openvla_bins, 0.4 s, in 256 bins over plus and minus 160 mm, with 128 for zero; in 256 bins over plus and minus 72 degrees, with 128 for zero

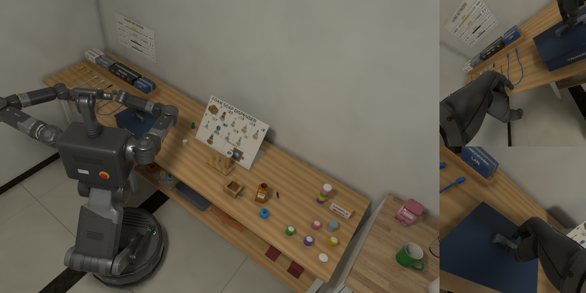R -520 -201 2018, -10 70 71, 63 -51 59, 3, tips 16 34 124, 16 59 125, 7 45 63, -10 43 56, -22 41 51. L -821 -229 1936, -7 68 73, -39 65 -65, 34, tips 15 -13 125, 15 -81 125, 6 -44 74, -10 -41 66, -21 -39 60. Base. Camera 1482, 8 -68 -72

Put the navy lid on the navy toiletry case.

126 134 133 130 131 125 0 128 128 128 128 128 128 128 128 128 128 128 128 128 128 128 128 128 128 128 128 128 91 128 128 128 128 128 128 128 128 128 128 128 128 128 128 128 128 128 128
